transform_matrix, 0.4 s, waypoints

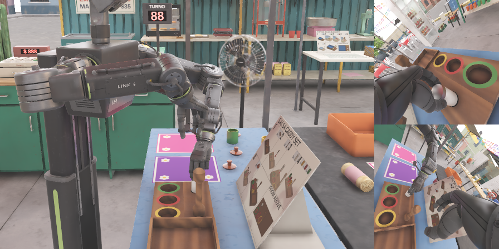R 451 -252 321, 0 0 -100, 34 94 0, 44, tips 13 11 104, 20 67 105, 5 68 105, -8 34 56, -17 33 50. L 406 -38 92, -1 1 -100, 0 100 1, 29, tips 12 -17 104, 20 -59 105, 5 -58 105, -8 -36 47, -18 -35 43. Base. Camera 768 -1231 670, -30 90 -31, 95 31 0
right matrix: -0.940 0.341 0.000 0.451 0.341 0.940 0.000 -0.252 0.001 0.000 -1.000 0.321; gripper: 0.044; thumb: 0.013 0.011 0.104; index: 0.020 0.067 0.105; middle: 0.005 0.068 0.105; ring: -0.008 0.034 0.056; little: -0.017 0.033 0.050
left matrix: -1.000 0.005 -0.007 0.406 0.004 1.000 0.012 -0.038 0.007 0.012 -1.000 0.092; gripper: 0.029; thumb: 0.012 -0.017 0.104; index: 0.020 -0.059 0.105; middle: 0.005 -0.058 0.105; ring: -0.008 -0.036 0.047; little: -0.018 -0.035 0.043
base: 0.000 0.000 0.000

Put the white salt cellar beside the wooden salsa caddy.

right matrix: -0.940 0.341 -0.001 0.451 0.341 0.940 -0.001 -0.251 0.000 -0.001 -1.000 0.321; thumb: 0.012 0.010 0.104; ring: -0.008 0.034 0.055
left matrix: -1.000 0.002 -0.012 0.405 0.002 1.000 0.011 -0.038 0.012 0.011 -1.000 0.081; gripper: 0.015; thumb: 0.013 -0.037 0.099; index: 0.019 -0.048 0.103; middle: 0.004 -0.049 0.102; ring: -0.008 -0.035 0.047; little: -0.018 -0.034 0.044
